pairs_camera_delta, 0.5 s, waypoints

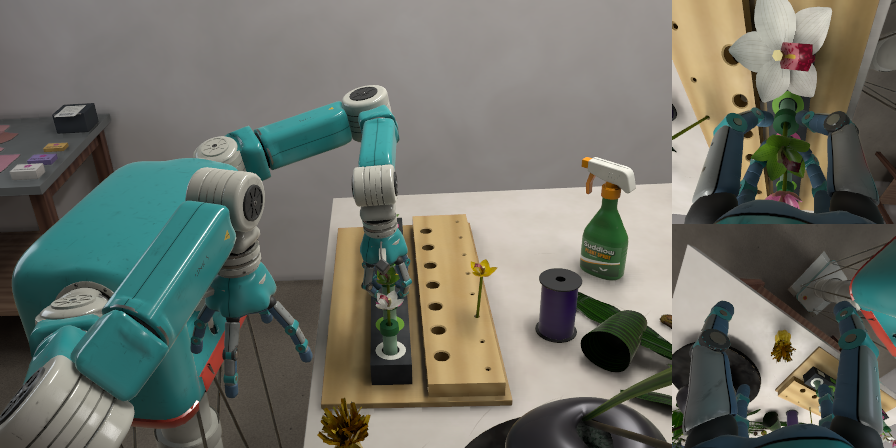R -109 159 899, 7 88 48, 20 -48 85, 126, tips 0 -73 123, 72 0 123, 0 72 123, -72 0 123. L 97 119 1299, 15 86 49, -73 42 -53, 39, tips 0 26 123, 24 0 123, 0 -26 123, -28 0 123. Base. Camera 869, -7 -88 -47

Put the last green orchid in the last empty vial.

R: position x=+0 y=+0 z=+0 | L: position x=-4 y=-41 z=-22 grip=+36 thumb thumb_x=+0 thumb_y=+18 thumb_z=+0 index index_x=+20 index_y=+0 index_z=+0 middle middle_x=+0 middle_y=-18 middle_z=+0 ring ring_x=-16 ring_y=+0 ring_z=+0 | base forward=+0 left=+0 turn_left=+0.0
